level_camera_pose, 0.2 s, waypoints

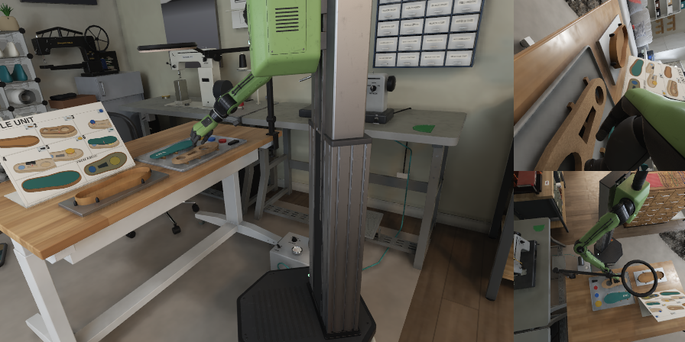R -283 409 1350, -43 79 44, -68 4 -73, 16, tips 15 25 125, 15 68 125, 6 44 74, -10 40 66. Base. Camera 464, -2 38 92, 100 7 0
R429602588457579544432504427016t500500500i500500500m500500500r500500500 B500500500

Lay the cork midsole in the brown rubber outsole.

R429604588456578544430501428016t500500499
